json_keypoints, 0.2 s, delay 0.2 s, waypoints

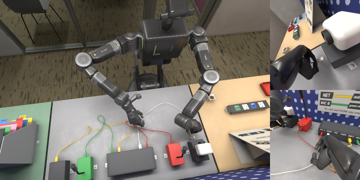R 501 -203 894, 0 55 -83, 100 2 1, 4, tips 17 33 106, 18 61 108, 6 43 74, -10 40 66, -21 39 60. L 622 109 856, 17 4 -99, 2 -100 -4, 0, tips 17 -36 106, 19 -52 108, 6 -45 63, -10 -42 56, -22 -42 51. Base. Camera 747 -310 1851, -44 8 -90, 14 99 2
{"right": {"points": [501.6, -268.8, 994.0, 489.0, -202.8, 893.7, 513.3, -202.2, 894.0], "thumb": [17.4, 32.9, 106.5], "index": [17.9, 61.1, 108.0], "middle": [6.5, 43.2, 74.3], "ring": [-9.6, 40.3, 66.2], "little": [-20.9, 38.7, 59.8]}, "left": {"points": [602.3, 104.4, 974.6, 622.4, 99.2, 856.0, 621.9, 119.2, 856.8], "thumb": [17.2, -36.5, 106.4], "index": [18.9, -52.4, 108.3], "middle": [6.1, -44.9, 62.5], "ring": [-10.0, -42.2, 56.1], "little": [-21.8, -41.8, 51.1]}, "base": [0.0, 0.0, 0.000]}

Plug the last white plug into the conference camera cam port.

{"right": {"points": [501.0, -268.2, 993.5, 489.2, -202.3, 893.2, 513.2, -201.9, 893.5], "thumb": [17.4, 32.5, 106.4], "index": [18.3, 61.4, 108.0], "middle": [6.5, 43.3, 74.5], "ring": [-9.7, 40.5, 65.5], "little": [-20.7, 38.6, 59.9]}, "left": {"points": [607.3, 104.3, 974.4, 627.0, 98.4, 855.7, 626.5, 119.2, 856.4], "thumb": [18.5, -47.2, 100.1], "index": [21.6, -41.6, 101.0], "ring": [-9.6, -41.1, 57.3], "little": [-21.1, -41.1, 51.8]}, "base": [0.0, 0.1, 0.000]}
